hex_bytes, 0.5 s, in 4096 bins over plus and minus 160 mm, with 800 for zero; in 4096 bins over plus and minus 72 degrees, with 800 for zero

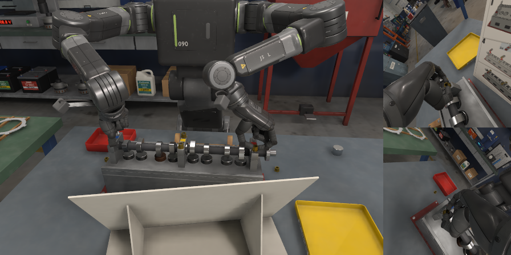R -231 419 644, 1 100 0, -32 0 95, 2, tips 18 34 106, 18 57 108, 6 45 63, -10 42 56, -22 41 51. L 158 419 596, 0 100 -1, -98 0 20, 3, tips 18 -34 106, 18 -57 108, 7 -45 62, -10 -42 56, -22 -41 51. Base. Camera 582, -1 50 86, 100 2 0

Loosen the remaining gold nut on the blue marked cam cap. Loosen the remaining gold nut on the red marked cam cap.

7FB8008008017F3800FFF8027E480B7F282A81C8008008008008008007FB80C7FF8018027FF8028017F3FFF7F481780A7F37DD81F800800800800800800800800800800800800
